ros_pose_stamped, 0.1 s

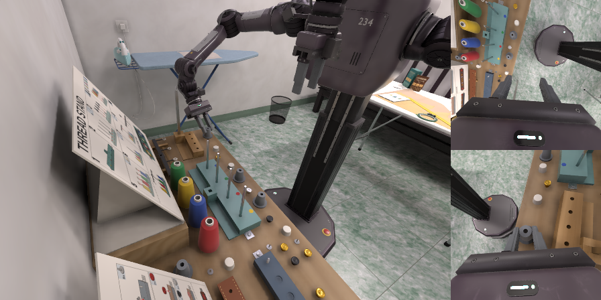R 378 -356 37, -4 67 -74, 100 5 0, 26. L 373 32 358, 0 0 -100, -100 1 0, 60. Base. Camera 882 292 539, -56 -58 -60, -75 66 7
right_pose: {position: {x: 0.3784, y: -0.3558, z: 0.0371}, orientation: {x: -0.643, y: -0.677, z: -0.245, w: 0.261}}
right_gripper: {position: 0.0263}
left_pose: {position: {x: 0.3733, y: 0.0315, z: 0.3581}, orientation: {x: 0.705, y: -0.709, z: -0.002, w: 0.001}}
left_gripper: {position: 0.0597}
base: {forward: 0.0000, left: 0.0000, turn_left: 0.000}

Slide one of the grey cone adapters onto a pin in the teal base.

right_pose: {position: {x: 0.3819, y: -0.3514, z: 0.0641}, orientation: {x: -0.652, y: -0.668, z: -0.249, w: 0.259}}
right_gripper: {position: 0.0000}
left_pose: {position: {x: 0.3732, y: 0.0318, z: 0.3582}, orientation: {x: 0.705, y: -0.709, z: -0.001, w: 0.001}}
